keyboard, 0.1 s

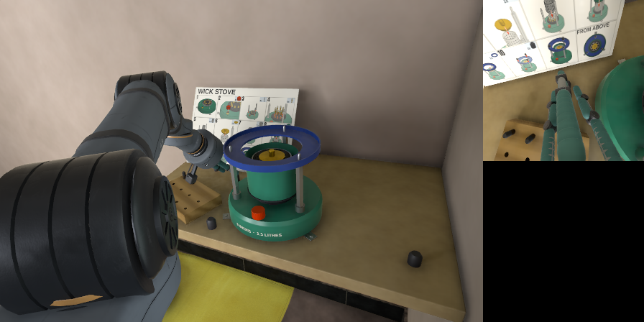R -88 456 838, 33 71 63, 93 -36 -8, 44. Base. Camera 523, -5 46 88, 99 11 0

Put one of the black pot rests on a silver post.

> d1 f1 w1
